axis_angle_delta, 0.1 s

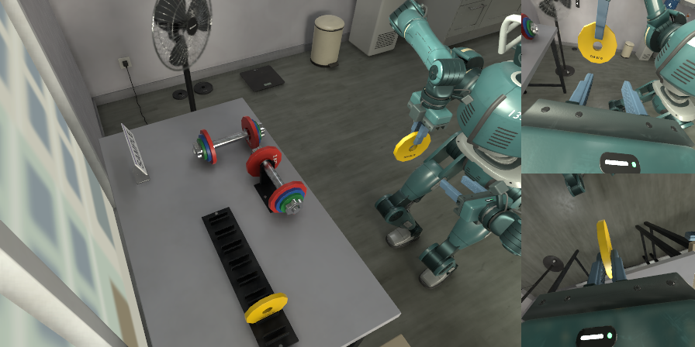R 407 -23 1065, 2 1 -100, 18 98 1, 12. L 409 136 1038, -24 -93 -27, -97 25 -1, 52. Base. Camera 1122 416 1732, -30 -58 -75, -89 45 1

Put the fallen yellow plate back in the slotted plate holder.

right position: 3.8 -2.3 1.7; rotation: -0.08 0.05 1.00 2.9; gripper: 0.0
left position: -1.0 3.4 2.1; rotation: 0.97 -0.26 0.00 9.7
base: 0.0 0.0 0.0
